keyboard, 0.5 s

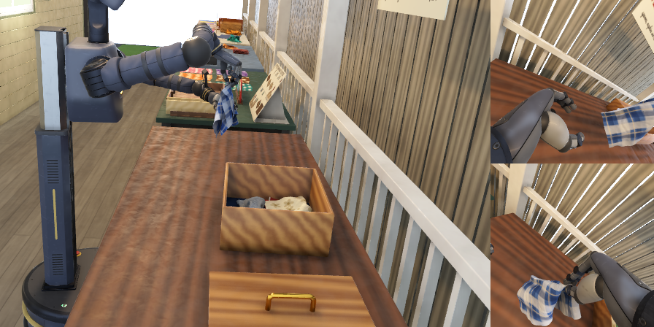R -26 363 1950, 8 100 1, 99 -9 12, 0, tips 13 38 124, 24 47 125, 7 50 125, -10 42 56, -22 42 51. L -50 520 2174, 12 31 -94, -99 -1 -13, 48, tips 14 -15 124, 23 -78 125, 7 -78 125, -10 -40 66, -21 -39 60. Base. Camera 686, 3 33 94, 100 -8 0

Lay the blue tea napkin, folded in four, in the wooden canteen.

L> d9 r4 s13 i1 e5 l1 x8 thumb 1 -5 0 index 0 4 0 middle 0 4 0
